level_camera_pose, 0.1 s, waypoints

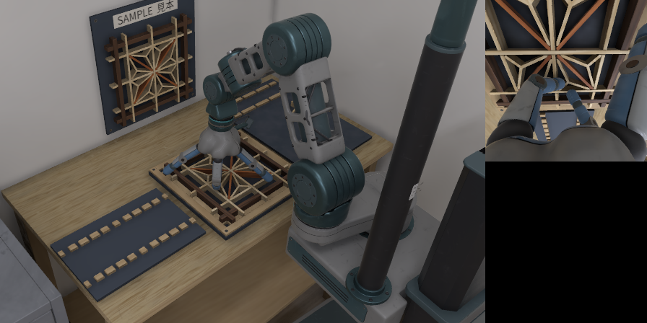R -23 911 1014, -3 99 -10, -3 -10 -99, 12, tips 0 -17 158, 129 0 133, 0 15 157, -126 0 136. Base. Camera 1759, 3 64 77, 100 -5 0
R494728503497599490497490401012t500500500i500500500m500500500r500500500 B500500500

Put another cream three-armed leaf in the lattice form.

R494728504496599491497491400007t500504501i500500501m500499499
